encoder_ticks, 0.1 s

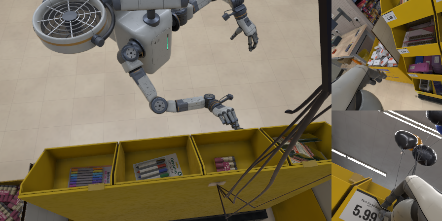R joints 51 11 -71 70 -67 -85 101, 630 -97 356, 89 -42 -17, 13 -12 98, 0, tips 15 39 125, 17 55 126, 6 43 74, -10 40 66, -21 39 60. L joints 98 88 -69 123 86 -84 34, 384 308 408, 0 0 -100, -100 1 0, 96, tips 15 12 123, 21 -106 124, 4 -106 125, -13 -107 122, -28 -104 102. Torso joints 646. Camera 708 -672 1323, -33 39 -86, 75 66 1
2630,2172,1240,2850,1286,1086,3195,0,15,39,125,17,55,126,6,43,74,-10,40,66,-21,39,60,3167,3054,1265,3448,3021,1091,2440,96,15,12,123,21,-106,124,4,-106,125,-13,-107,122,-28,-104,102,646

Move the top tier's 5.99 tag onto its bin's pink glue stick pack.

2632,2173,1242,2851,1289,1088,3193,0,15,44,124,17,49,125,7,43,75,-10,40,67,-21,39,60,3167,3053,1265,3447,3021,1091,2440,96,15,12,123,21,-106,124,4,-106,125,-13,-107,122,-28,-104,102,646
